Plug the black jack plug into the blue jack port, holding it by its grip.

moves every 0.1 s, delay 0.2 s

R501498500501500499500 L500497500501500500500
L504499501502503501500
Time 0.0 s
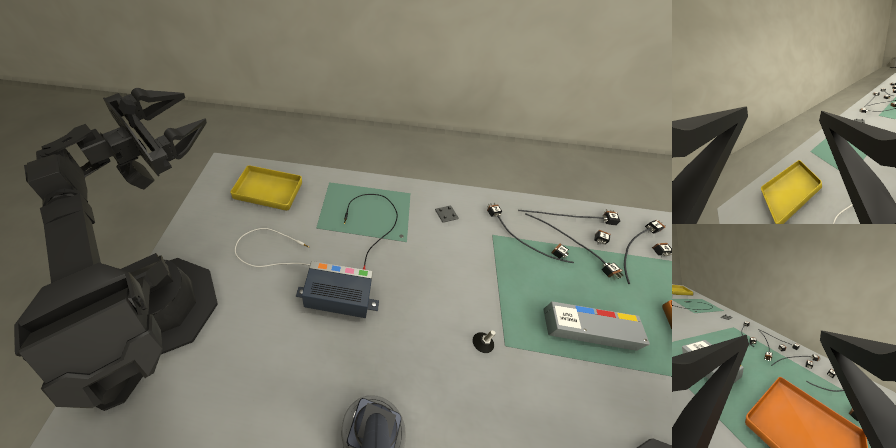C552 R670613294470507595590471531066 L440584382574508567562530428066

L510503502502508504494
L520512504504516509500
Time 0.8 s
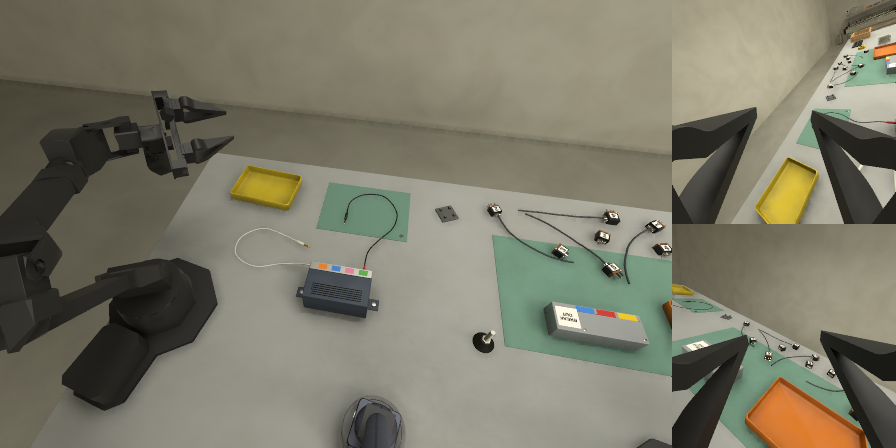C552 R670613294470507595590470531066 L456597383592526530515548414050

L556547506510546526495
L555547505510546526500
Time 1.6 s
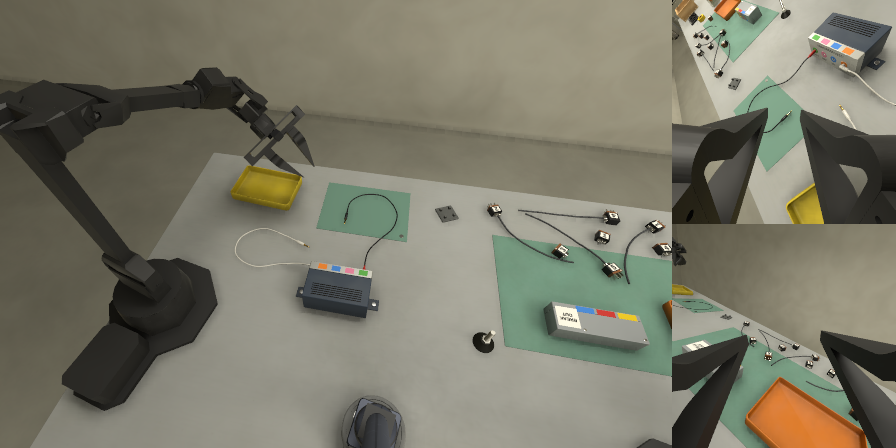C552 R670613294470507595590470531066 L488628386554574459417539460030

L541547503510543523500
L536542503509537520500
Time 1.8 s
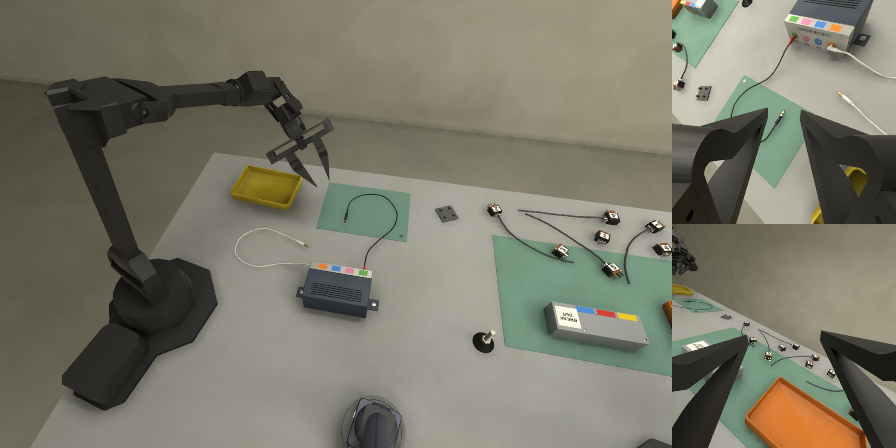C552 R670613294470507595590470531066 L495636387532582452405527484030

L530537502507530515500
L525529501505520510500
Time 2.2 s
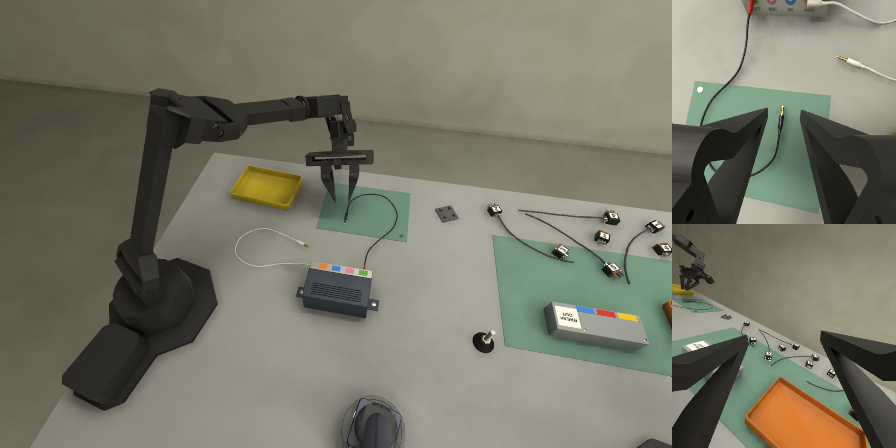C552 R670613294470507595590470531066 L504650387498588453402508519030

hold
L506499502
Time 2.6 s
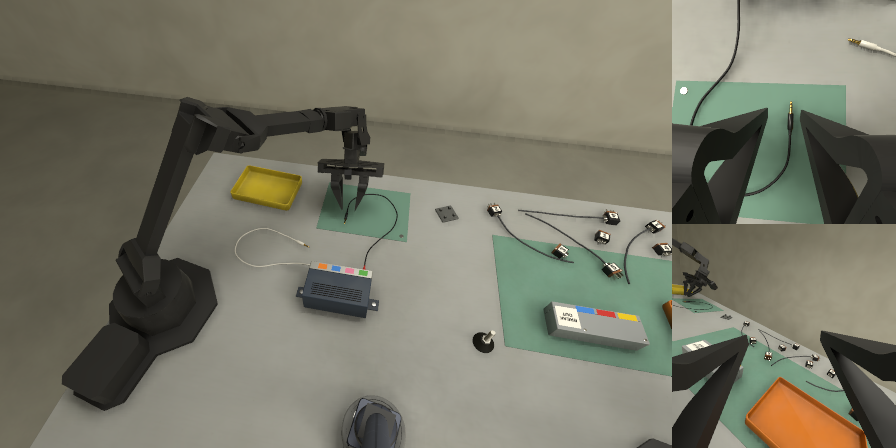C552 R670613294470507595590470531066 L507654387494588453403506523030

L504495502501500498497
L502498503
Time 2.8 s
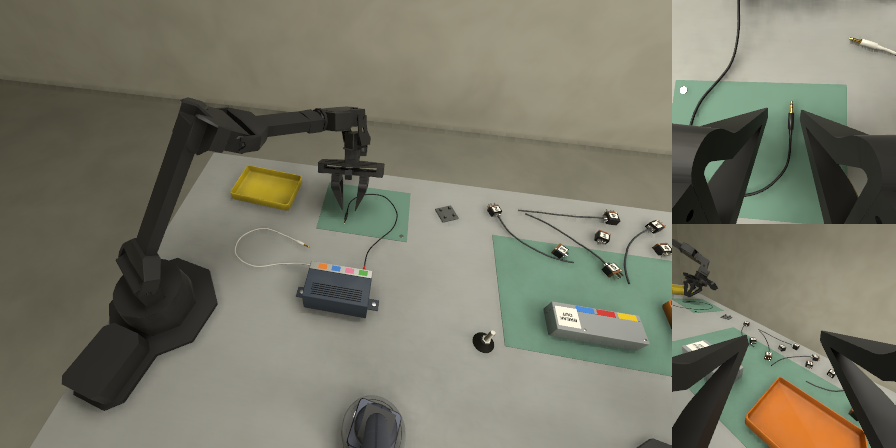C552 R670613294470507595590470531066 L507654387494588453403506523030

L499502504500500499495
L497508505
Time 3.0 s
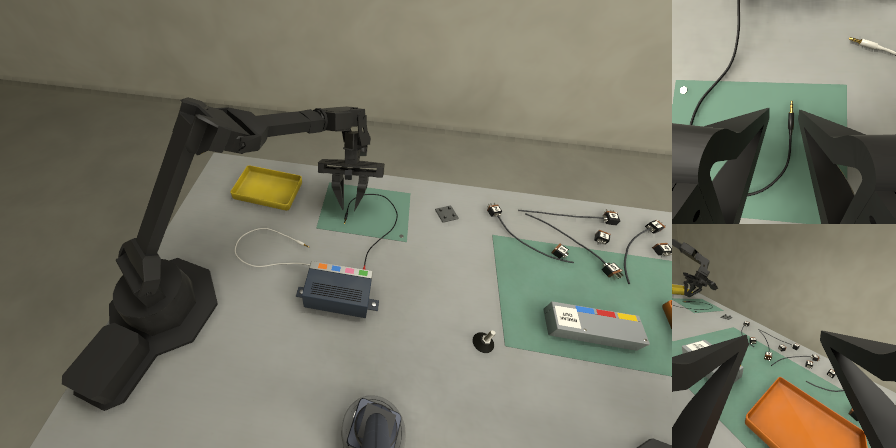C552 R670613294470507595590470531066 L507654387494588453403506523027

L496513505499499499500
L496515504
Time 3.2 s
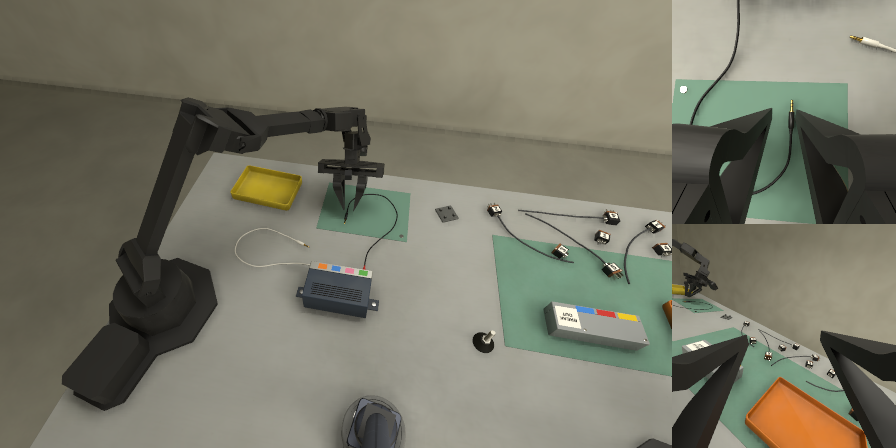C552 R670613294470507595590470531066 L506655388494588453403506524022

L497514503
L499511502
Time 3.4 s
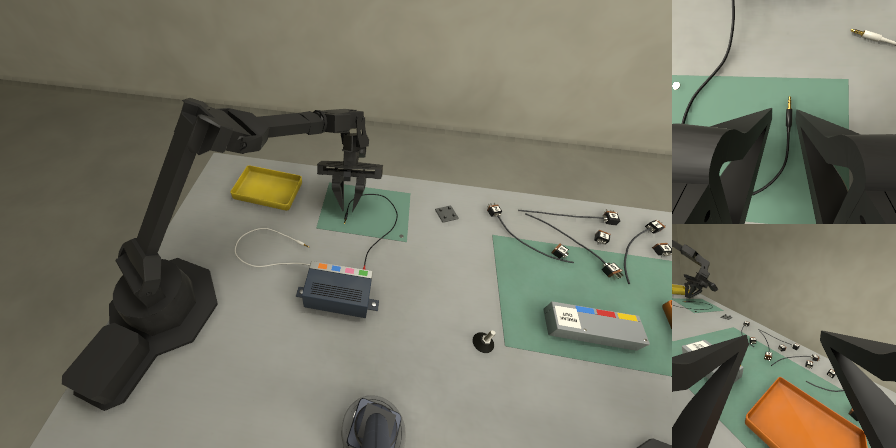C552 R670613294470507595590470531066 L506658389494588453403506523022

L500508500
L501505500500500499500
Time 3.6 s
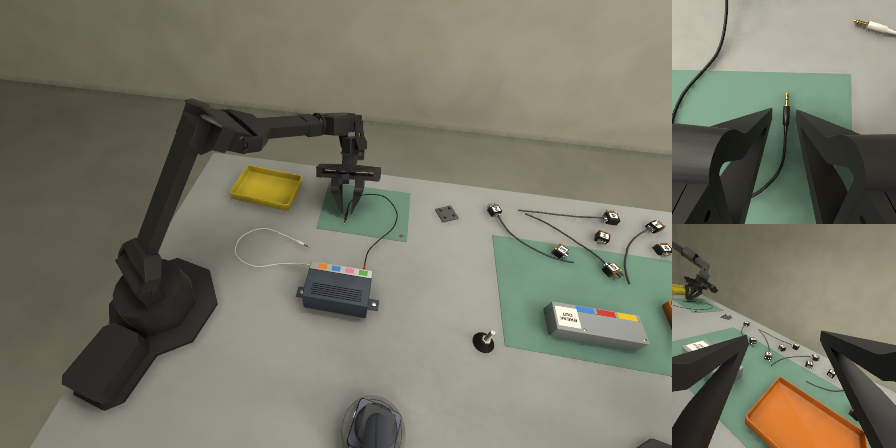C552 R670613294470507595590470531066 L505660389495588453403506523022

hold
hold
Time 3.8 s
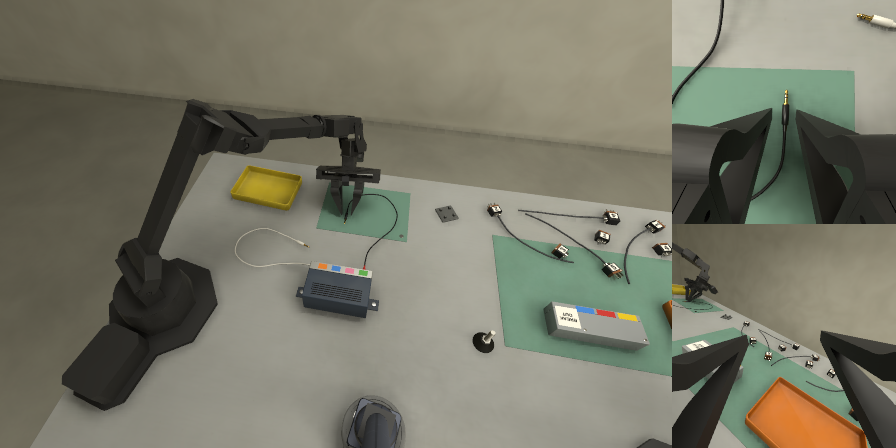C552 R670613294470507595590470531066 L505661389495588453403506523022

hold
L500498499500500499478
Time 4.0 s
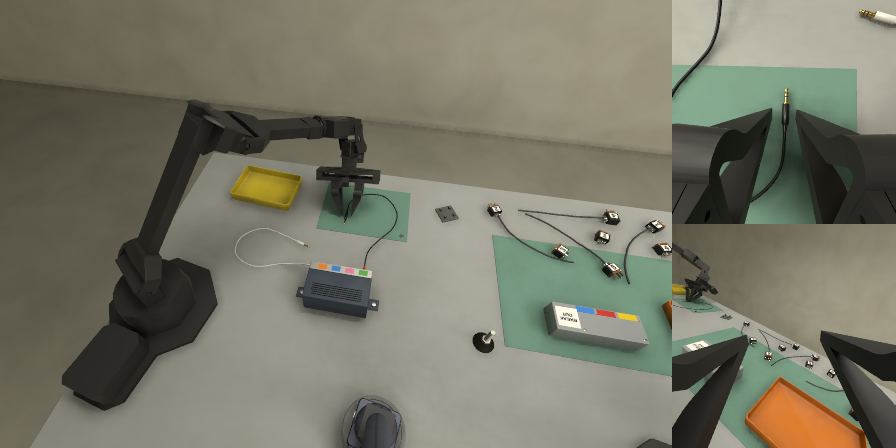C552 R670613294470507595590470531066 L505662389495588453403506523022

hold
hold
hold
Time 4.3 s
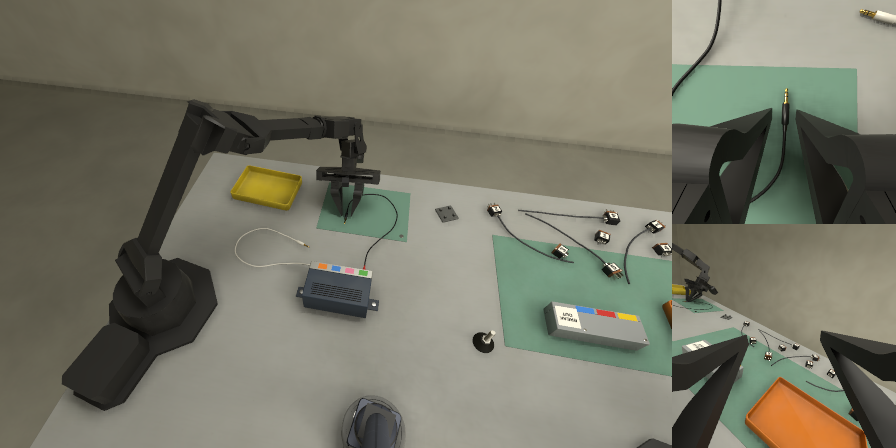C552 R670613294470507595590470531066 L505662389495588453403506523017

hold
hold
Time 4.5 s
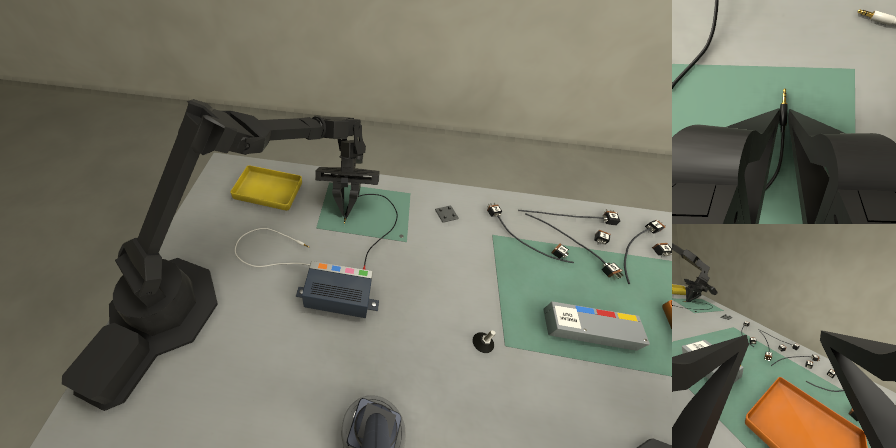C552 R670613294470507595590470531066 L505662389494588453403506523006

hold
L504486498501500497500
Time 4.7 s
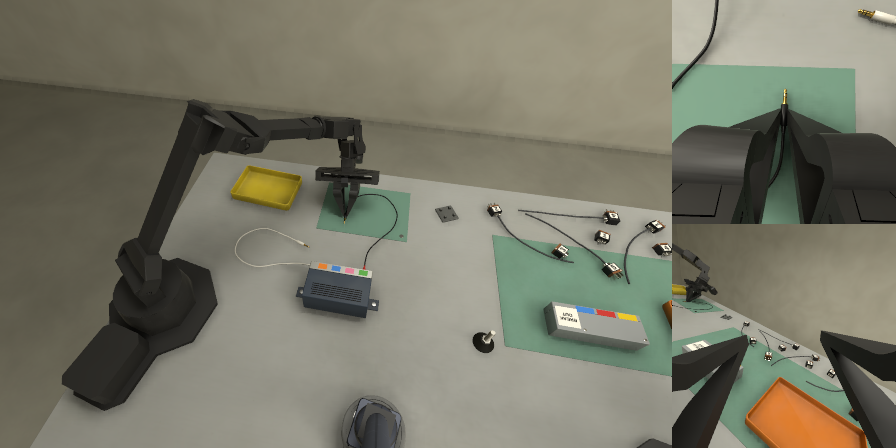C552 R670613294470507595590470531066 L505662389494588453403506523006

L506471497503500496500
L506463486503501495500
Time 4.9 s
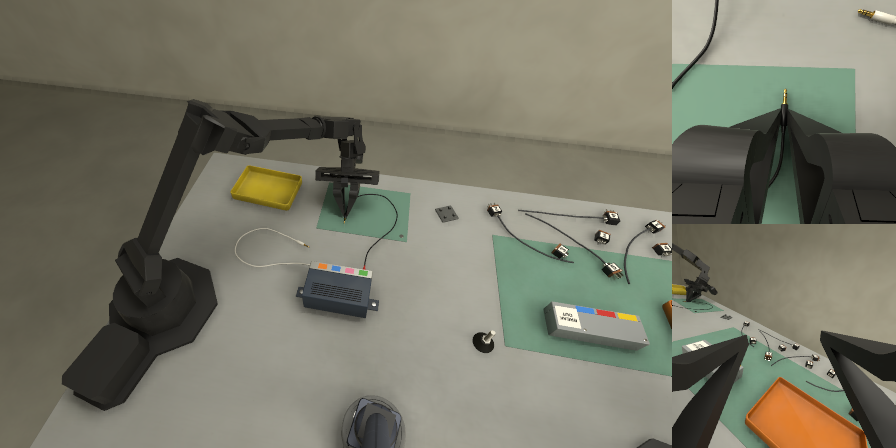C552 R670613294470507595590470531066 L505662389494588453403506523006

L503459470
L501463456
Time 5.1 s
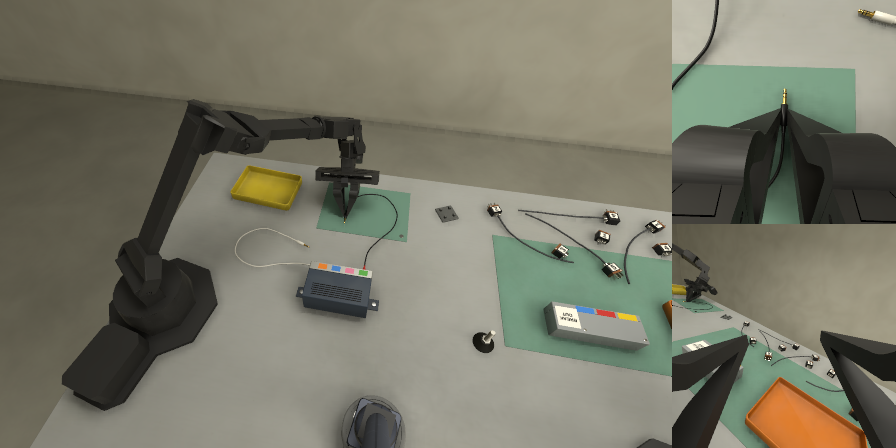C552 R670613294470507595590470531066 L505662388494588452403506522006

L499475447
L498483445503500495500
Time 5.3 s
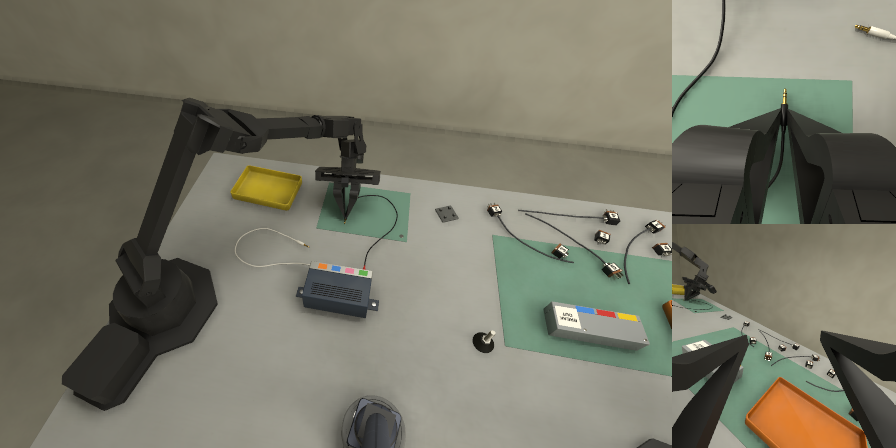C552 R670613294470507595590470531066 L505658384494588453403506523006

L497487448
L497487455502500495500
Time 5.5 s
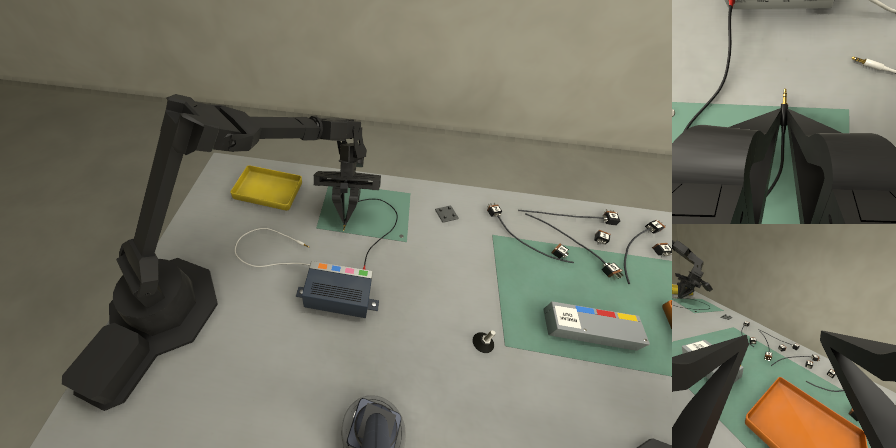C552 R670613294470507595590470531066 L504657375495588453403507523006

L497487463
L499486472
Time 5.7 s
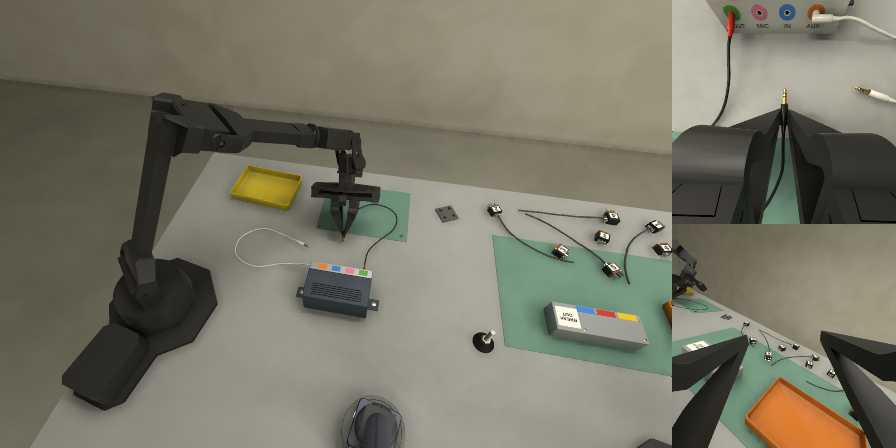C552 R670613294470507595590470531066 L503657367495588453403507523006

L500485480
L502485487
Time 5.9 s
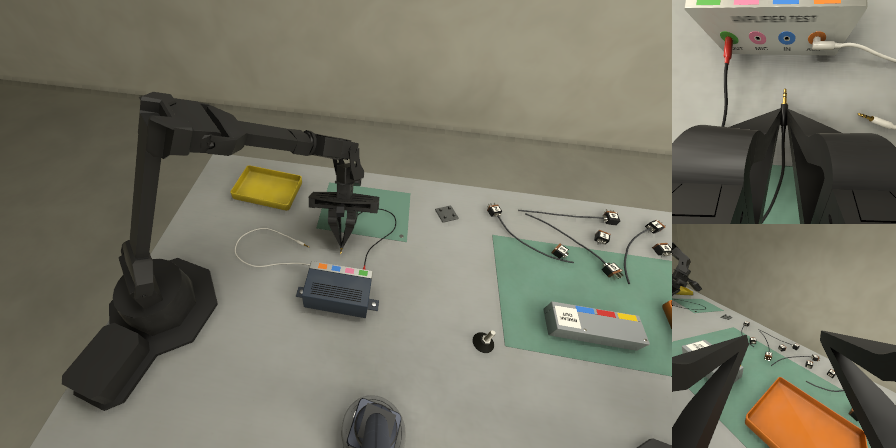C552 R670613294470507595590470531066 L502658361495588453403507524006

hold
hold
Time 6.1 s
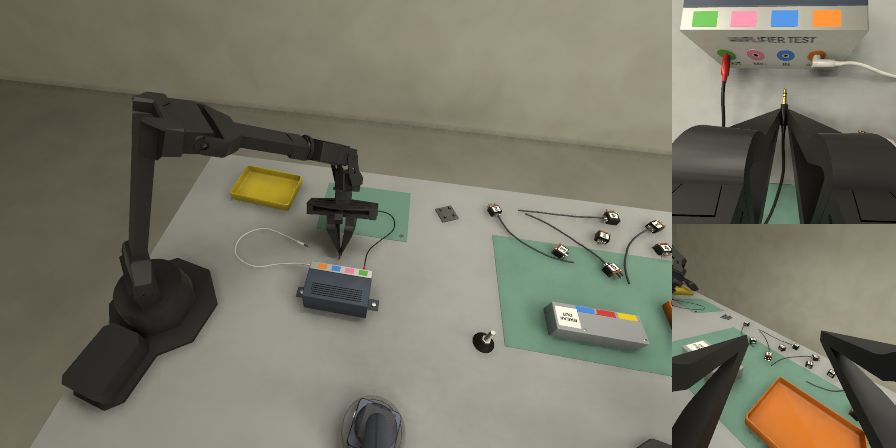C552 R670613294470507595590470531066 L502658358495588453403507524006

hold
hold
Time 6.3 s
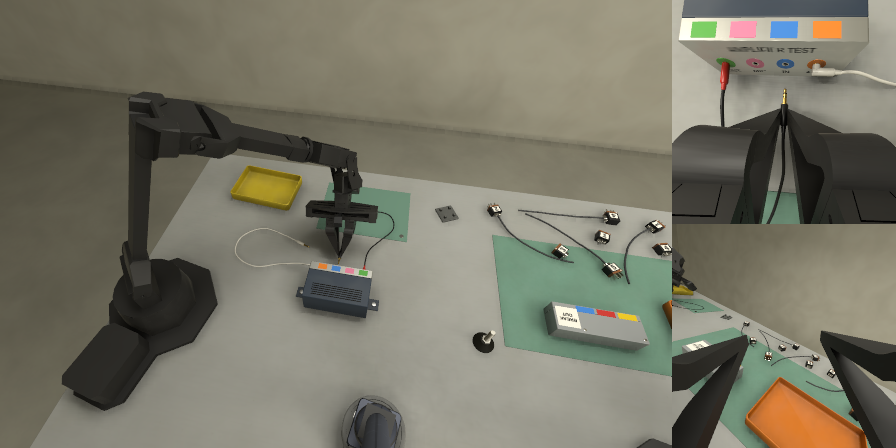C552 R670613294470507595590470531066 L502658357495588453403507524006

L504485498
L504484496502500495500
L503483494
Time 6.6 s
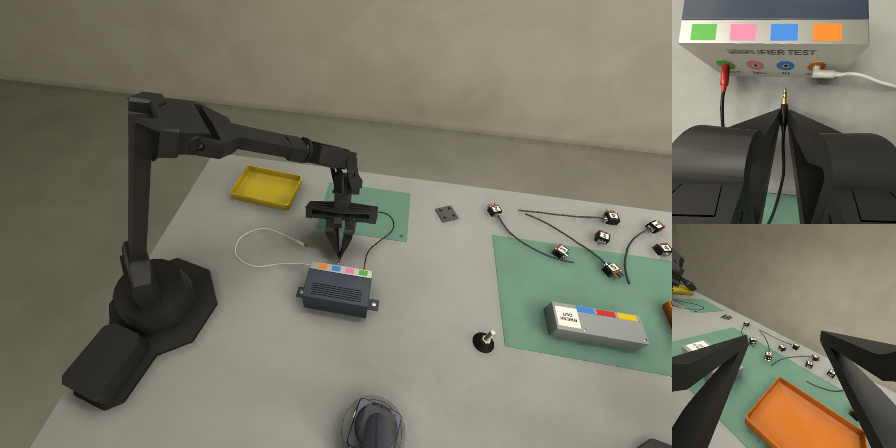C552 R670613294470507595590470531066 L502658357495588453403507524006

L502483492
L502483490
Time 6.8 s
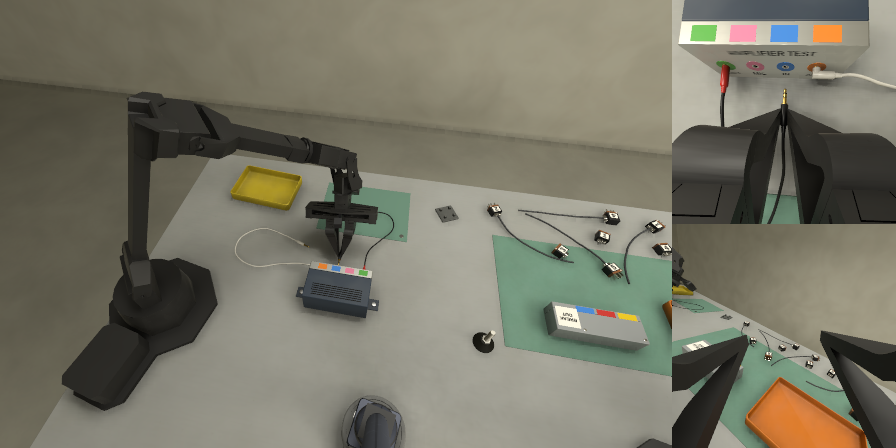C552 R670613294470507595590470531066 L502657356495588453403508524006

L502484490
L503484490
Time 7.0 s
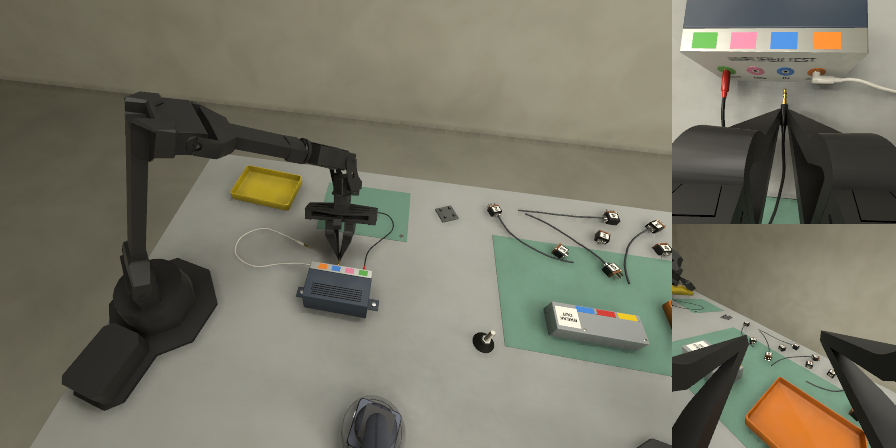C552 R670613294470507595590470531066 L501657355496588453403508524006

L502485491
L503485492
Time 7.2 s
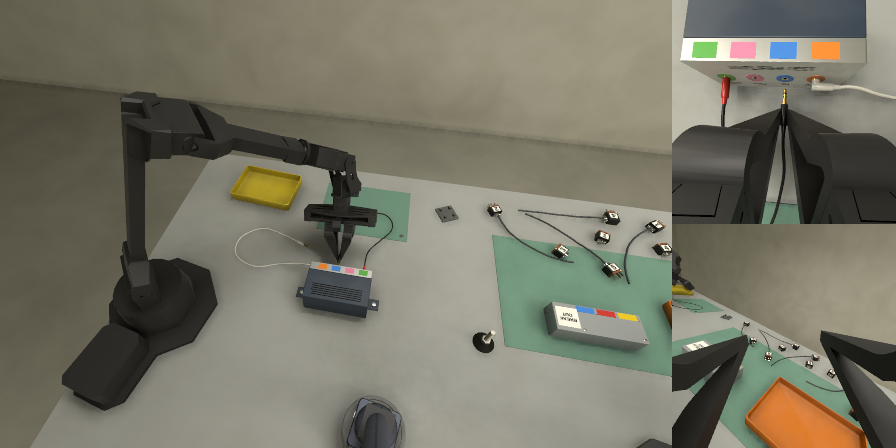C552 R670613294470507595590470531066 L501657354496588453403508524006

L503486494
L503486496
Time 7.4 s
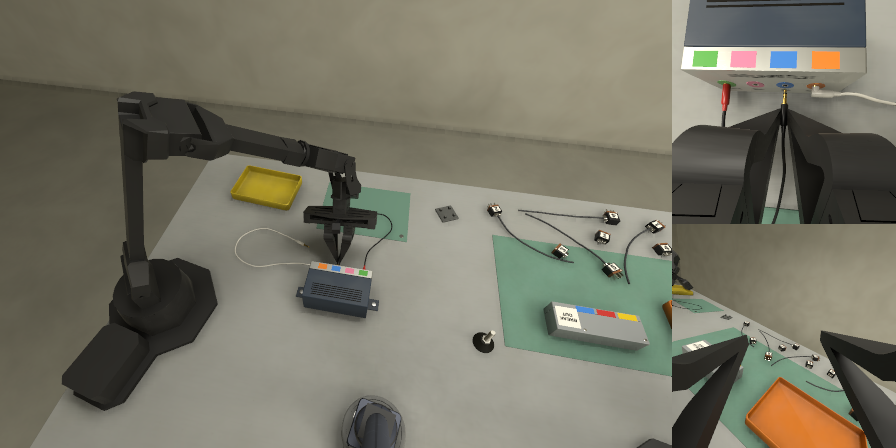C552 R670613294470507595590470531066 L501657352496588453403508524006

L503486496
L503485497501501496500
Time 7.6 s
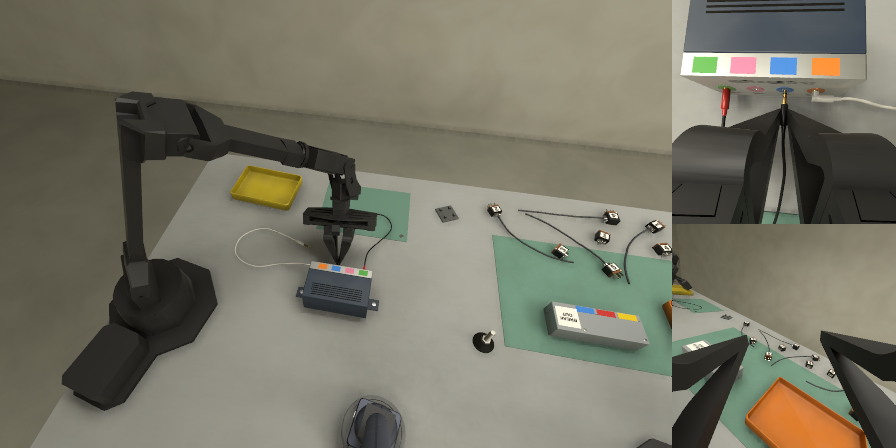C552 R670613294470507595590470531066 L501657352496588453403508524006

hold
hold
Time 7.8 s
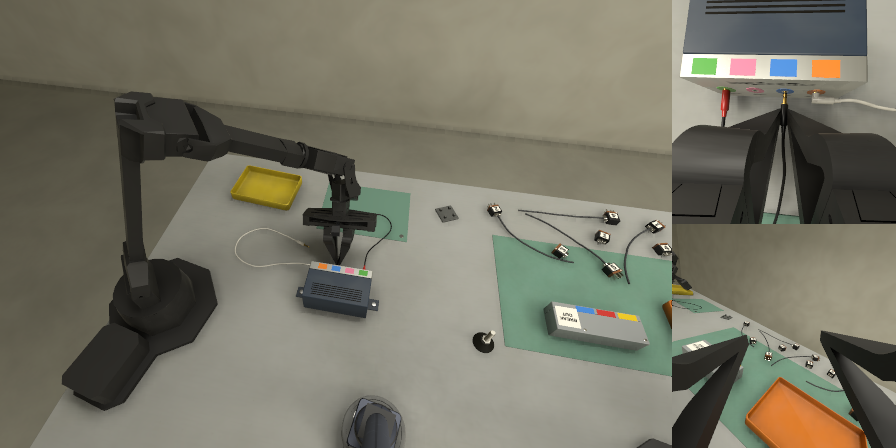C552 R670613294470507595590470531066 L501657351496589454403508524006

L503485497
L503485496
L503485492500501496500
L502485488499501497500
L501485484499502497500
L501485481498502497500
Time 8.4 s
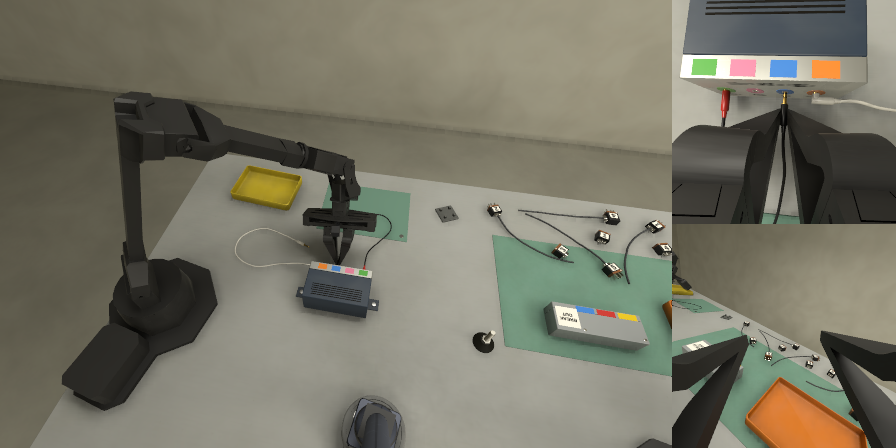C552 R670613294470507595590470531066 L501657351496588453403508524006

L501485481498503498500
L500486478497503498500
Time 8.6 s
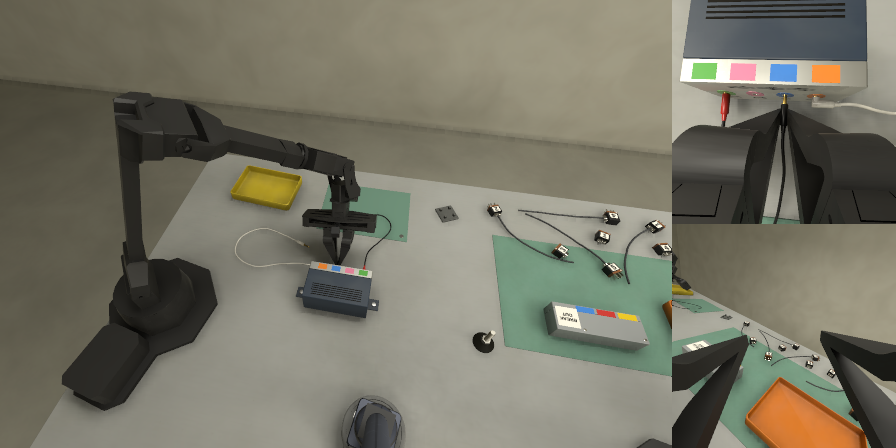C552 R670613294470507595590470531066 L501657350496588453403508524006

L500486477
L500486476
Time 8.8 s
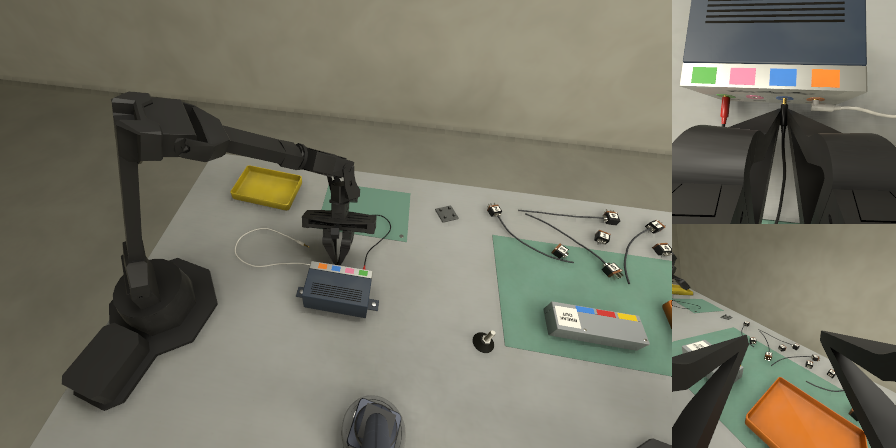C552 R670613294470507595590470531066 L500657350496588453403508524006

hold
hold
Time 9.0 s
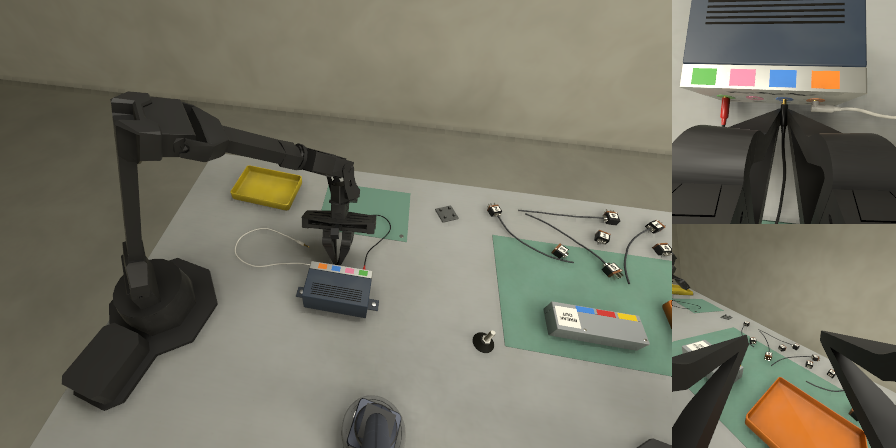C552 R670613294470507595590470531066 L500656350497588453403509524006

hold
hold
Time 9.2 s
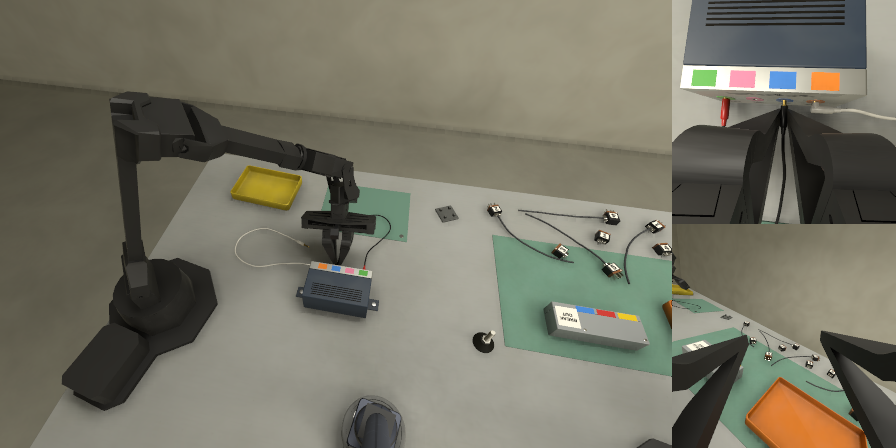C552 R670613294470507595590470531066 L500656349497588453403509524006

L501486479
L501486479496504498500
L500485475496505499500
L499485471495505499500
L499485469494505500500
L499486469
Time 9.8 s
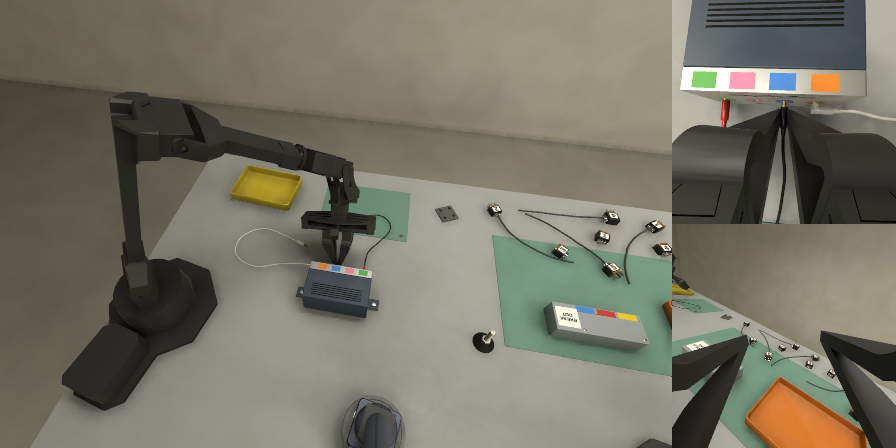C552 R670613294470507595590470531066 L500656349496588453403509524006

L500486473
hold
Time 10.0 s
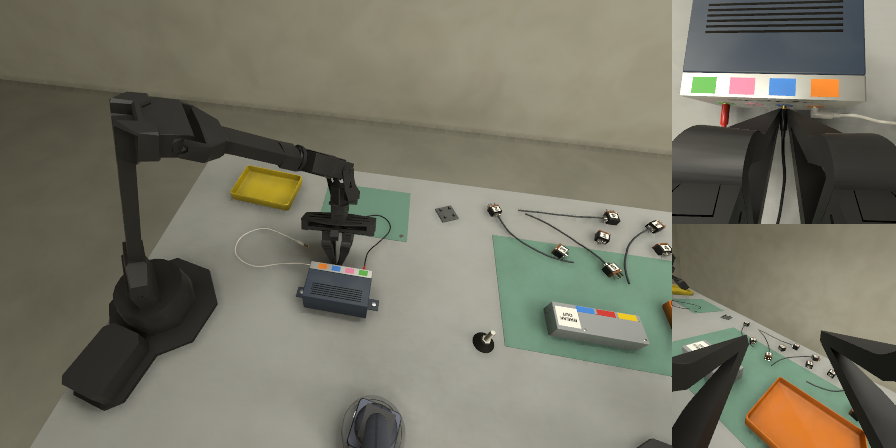C552 R670613294470507595590470531066 L500656348496588452403509524007

hold
L501488486498503498500
L502491498501501497500
L503493503501500497500
L503494506
L503495506
L503495506502499498500
hold
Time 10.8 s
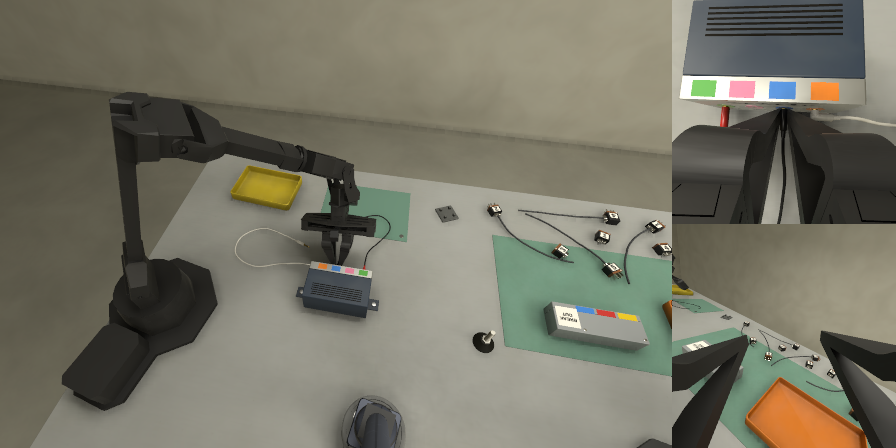C552 R670613294470507595590470531066 L500656348496588452404509525006

L503495506502499498500
L503494506502499498515
L503493504501500497500
L503490501
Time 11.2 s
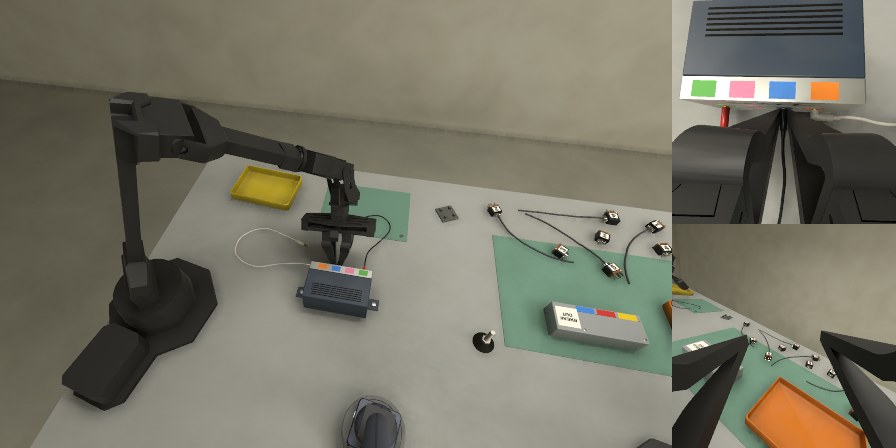C552 R670613294470507595590470531066 L500656348496588452403509525006

L504482501501500496500
L505472504502500495500
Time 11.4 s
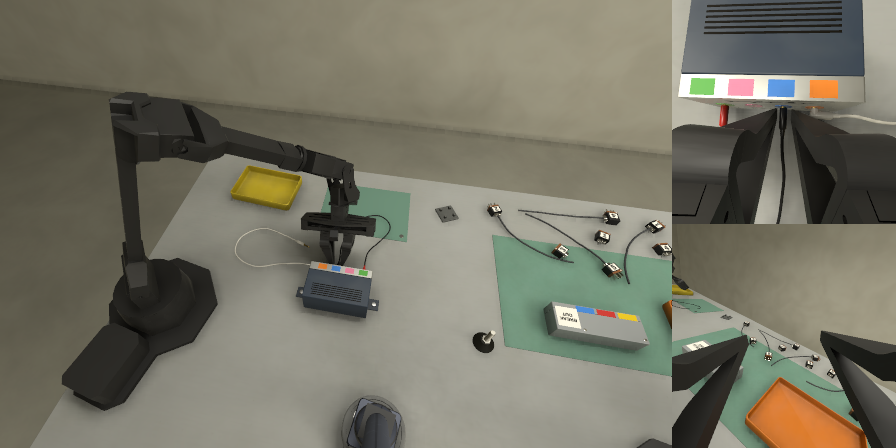C552 R670613294470507595590470531066 L500656348496588452403509525021

L506459508
L507447513503500495508
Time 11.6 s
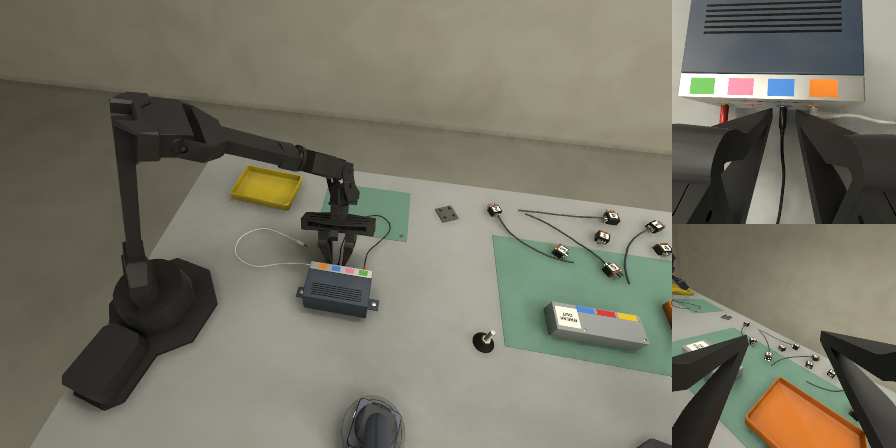C552 R670613294470507595590470531066 L500656348495588452404509525021

L508440517
L507437519502499495511
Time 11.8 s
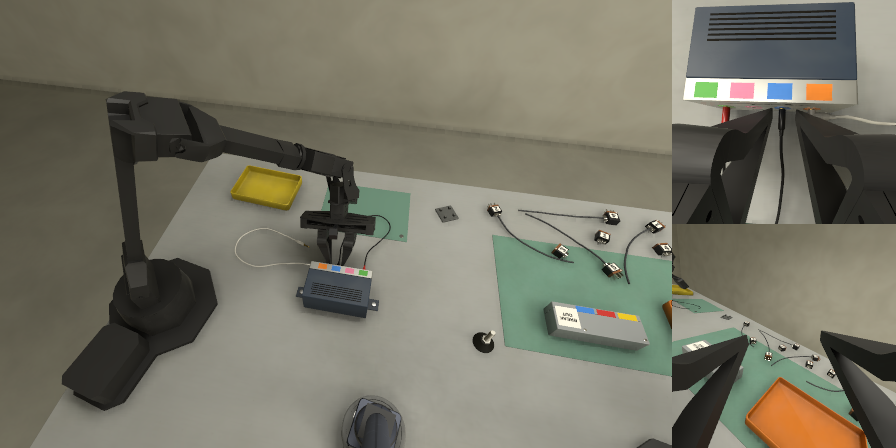C552 R670613294470507595590470531066 L500653349495588452404509525021

L506440519
L505446517
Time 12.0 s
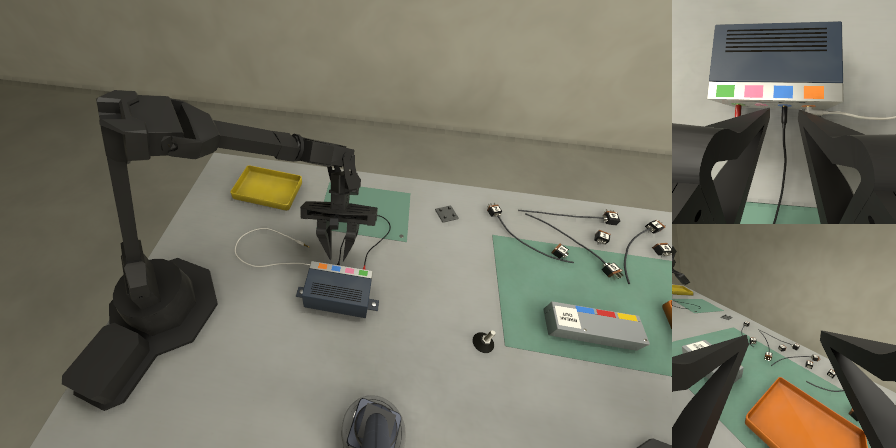C552 R670613294470507595590470531066 L500646351495588452404508525032

L505455514503500495500
L504463510
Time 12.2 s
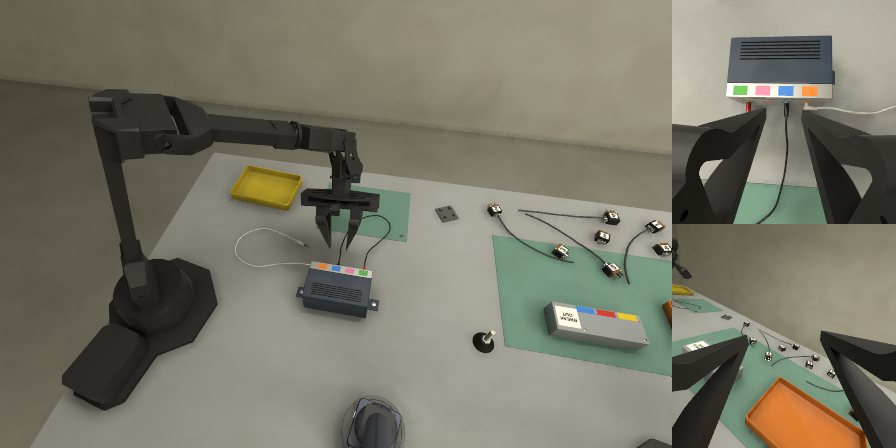C552 R670613294470507595590470531066 L501639353496587452403509525033

L504470507
L503476505
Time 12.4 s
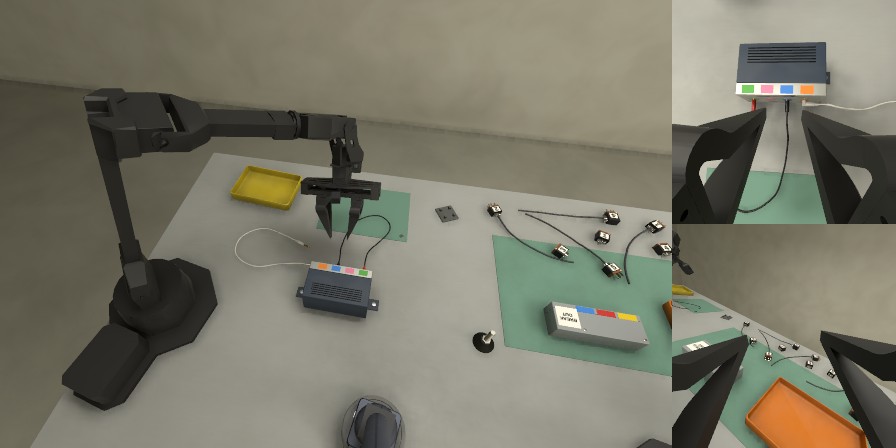C552 R670613294470507595590470531066 L501635355496587452403509525033

hold
hold
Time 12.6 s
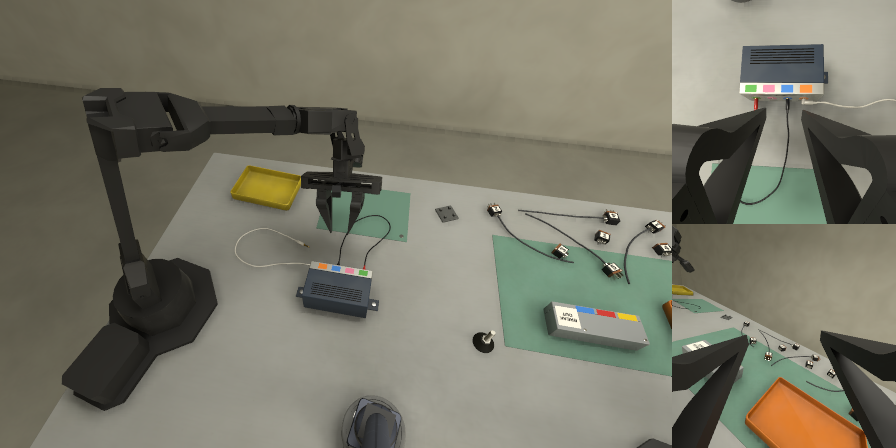C552 R670613294470507595590470531066 L501633356495588452404509525033

hold
hold
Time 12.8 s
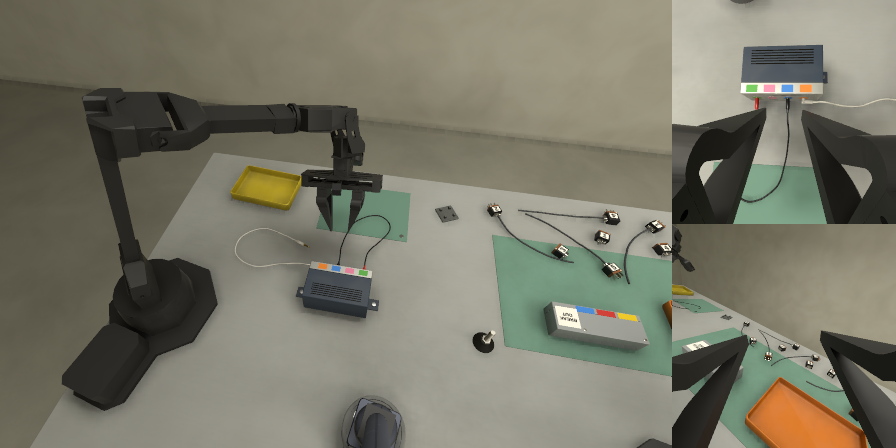C552 R670613294470507595590470531066 L501633356495588452404509525033

hold
hold
